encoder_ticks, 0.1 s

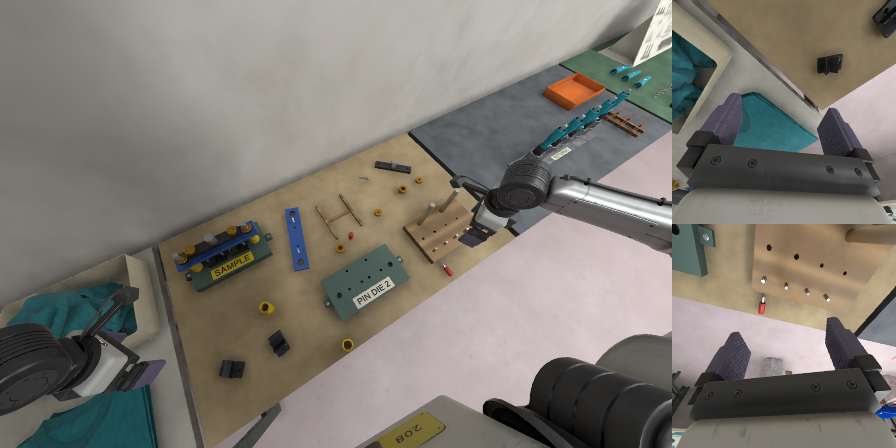R joints 108 97 -120 128 81 -82 0, 313 -463 182, 0 0 -100, 53 -85 0, 94. L joints 112 75 -123 135 86 -78 9, 349 333 213, 0 0 -100, -76 -65 0, 94. Torso joints 371. Base. Head -24 62. Camera 218 -26 700, 42 -19 -89, -41 -91 0
3278,3154,678,3508,2964,1119,2050,94,3320,2902,646,3585,3021,1165,2153,94,371,0,0,2048,1773,2759

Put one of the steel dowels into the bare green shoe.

3225,3098,631,3510,2910,1209,2170,54,3320,2902,646,3585,3022,1165,2152,94,371,0,0,2048,1773,2759
